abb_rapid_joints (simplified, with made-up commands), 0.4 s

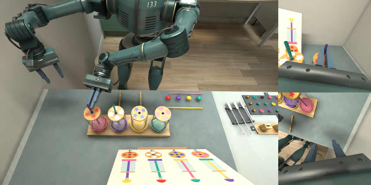R joints 77 58 -60 101 87 -99 -5, 482 -288 234, 12 13 -98, 71 -70 0, 48. L joints 101 -5 -118 93 -156 83 -62, 565 -84 222, 97 -2 -26, -3 -100 0, 6. Torso joints 416. Base. Camera 770 156 726, -52 -11 -84, -24 97 2
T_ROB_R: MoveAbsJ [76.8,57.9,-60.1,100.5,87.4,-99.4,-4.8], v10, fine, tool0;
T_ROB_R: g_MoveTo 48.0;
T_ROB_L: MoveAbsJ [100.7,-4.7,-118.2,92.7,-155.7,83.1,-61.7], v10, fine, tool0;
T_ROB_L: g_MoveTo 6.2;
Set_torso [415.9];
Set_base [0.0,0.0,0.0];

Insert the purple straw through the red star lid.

T_ROB_L: MoveAbsJ [100.6,-4.8,-118.3,92.6,-155.8,83.1,-61.6], v10, fine, tool0;
T_ROB_L: g_MoveTo 21.2;
